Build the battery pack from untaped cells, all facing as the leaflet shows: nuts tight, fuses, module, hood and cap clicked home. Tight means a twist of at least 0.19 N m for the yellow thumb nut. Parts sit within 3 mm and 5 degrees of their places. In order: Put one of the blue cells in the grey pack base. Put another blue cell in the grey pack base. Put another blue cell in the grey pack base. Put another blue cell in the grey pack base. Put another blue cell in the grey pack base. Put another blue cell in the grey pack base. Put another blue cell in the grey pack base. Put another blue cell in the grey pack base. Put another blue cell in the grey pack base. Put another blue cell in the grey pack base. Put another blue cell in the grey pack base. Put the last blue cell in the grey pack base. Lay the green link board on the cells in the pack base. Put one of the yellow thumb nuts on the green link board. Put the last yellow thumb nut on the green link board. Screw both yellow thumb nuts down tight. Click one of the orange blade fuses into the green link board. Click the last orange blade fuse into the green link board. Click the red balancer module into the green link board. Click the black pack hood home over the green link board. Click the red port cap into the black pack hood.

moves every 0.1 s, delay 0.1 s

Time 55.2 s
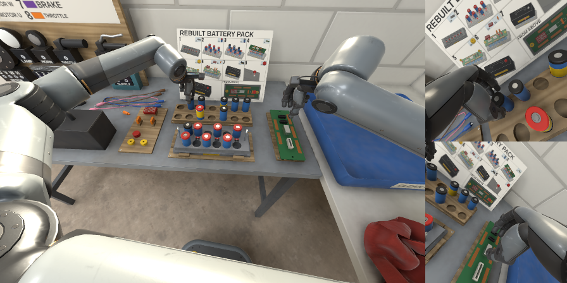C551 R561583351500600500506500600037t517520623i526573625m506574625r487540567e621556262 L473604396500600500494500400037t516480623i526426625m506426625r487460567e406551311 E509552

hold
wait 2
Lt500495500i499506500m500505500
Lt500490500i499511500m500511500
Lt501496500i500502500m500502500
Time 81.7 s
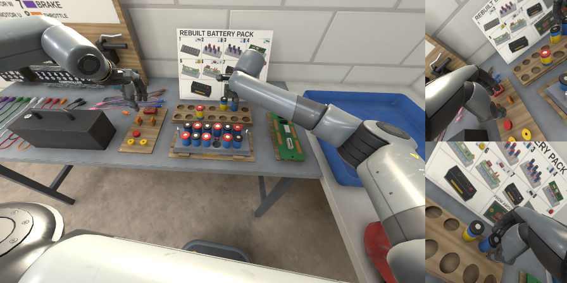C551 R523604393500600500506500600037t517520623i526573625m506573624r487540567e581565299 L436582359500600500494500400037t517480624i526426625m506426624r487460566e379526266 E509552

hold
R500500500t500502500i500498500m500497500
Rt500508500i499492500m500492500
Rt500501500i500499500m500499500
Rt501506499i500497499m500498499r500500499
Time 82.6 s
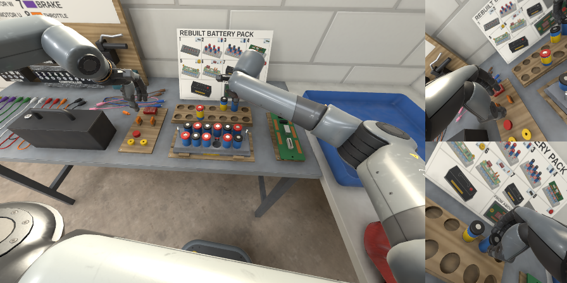C551 R523604393500600500506500600025t517527623i525568625m506568624r487540564e581565299 L436582359500600500494500400037t517480624i526426625m506426624r487460566e379526266 E509552

R500474500t501512497i499492498m500493498r500500497
R500461500t501513497r500500497e501481503
R499454497m500493498r500500497e501476504
R495459485t501514496
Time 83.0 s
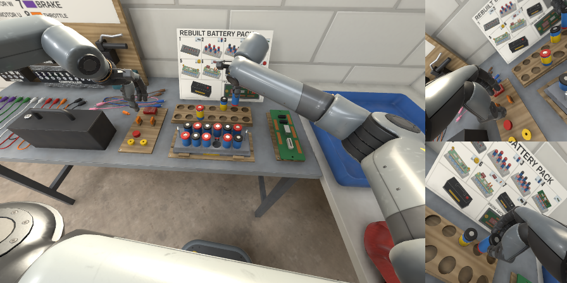C551 R523592393500600500506500600024t517527623i525568624m506568624r487540560e581561300 L436582359500600500494500400037t517480624i526426625m506426624r487460566e379526266 E509552

R489472472r500501498
R485485461t502514496r500501498
R482495454
R482500452
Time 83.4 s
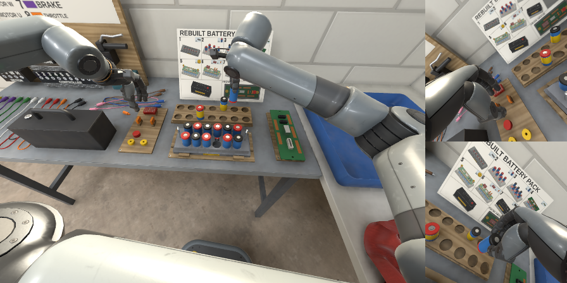C551 R518582379500600501506499600024t516527623i525568624m506568624r487541557e585557299 L436583359500600500494500400037t517480624i526426625m506426624r487460566e379526266 E509552

R481500451r500501499e508505495
R481500451e507502496
R481500451
R480500451
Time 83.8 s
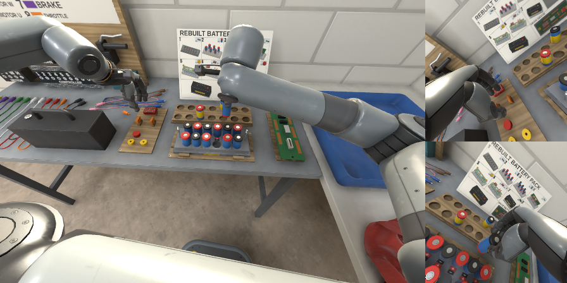C551 R509581357500600501506499600024t517527623i525568624m506568624r486542556e589559296 L436583359500600500494500400037t517480624i526426625m506426624r487460566e379526266 E509552

R481501454
R486506465
R490510476
R495508488
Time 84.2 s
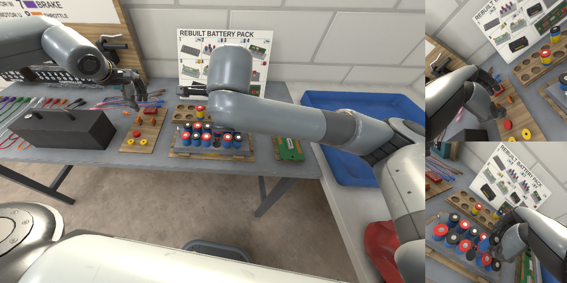C551 R502584339500600500506500600024t517527623i525568624m506568624r486542556e587562297 L436583359500600500494500400037t517480624i526426625m506426624r487460566e379526266 E509552

hold
hold
R500500500
R500502500
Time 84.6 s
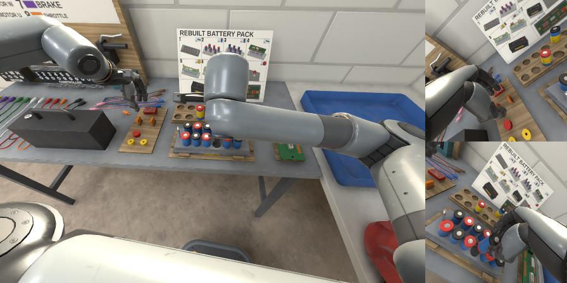C551 R502585338500600500506500600024t517527623i525568624m506568624r486542556e587563297 L436583359500600500494500400037t517480624i526426625m506426624r487460566e379526266 E509552

R500511500
R500521500e505507496
R500525500e504508496
R500524500e503509496
